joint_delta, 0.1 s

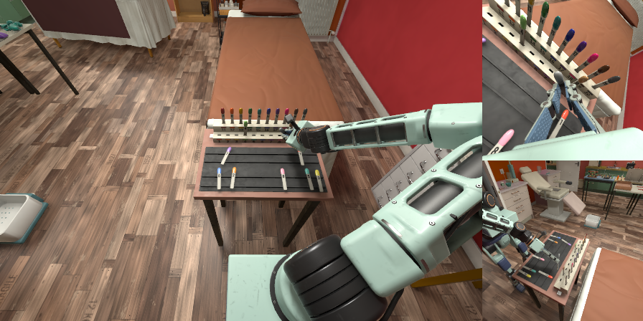R joints 64 61 59 127 25 -31 51, 598 -59 107, 74 12 -67, 61 -53 58, 13. Torso joints 437. Base. Camera -6 135 713, 61 0 -80, 0 -100 0

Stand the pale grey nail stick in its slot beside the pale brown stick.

R536538523497491489554495 B500500500
